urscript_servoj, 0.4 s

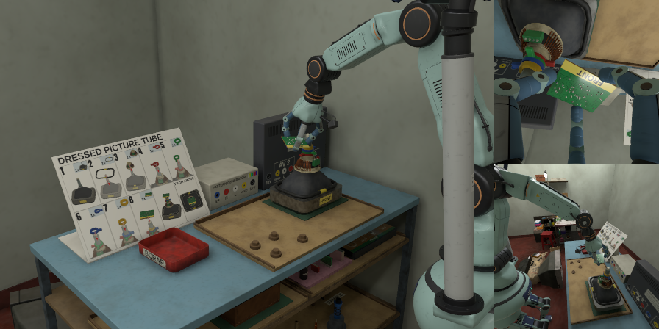R joints 7 12 100 3 38 -74, 542 -61 248, 37 -3 -93, 39 91 13, 61, tips 0 -37 146, 34 20 147, -34 20 147. Torso joints 263. Base. Camera -415 1086 722, 67 -65 -35, -70 -72 0
servoj([0.1209, 0.2068, 1.7510, 0.0513, 0.6604, -1.2950])
rq_move(146)
set_thumb([0.000, -0.037, 0.146])
set_index([0.034, 0.020, 0.147])
set_middle([-0.034, 0.020, 0.147])
set_torso([0.263])
set_base([0.000, 0.000, 0.0000])

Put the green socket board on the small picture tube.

servoj([0.2061, 0.4996, 1.0814, 0.0378, 1.3735, -1.7107])
rq_move(172)
set_thumb([0.000, -0.033, 0.145])
set_index([0.027, 0.016, 0.144])
set_middle([-0.027, 0.016, 0.145])
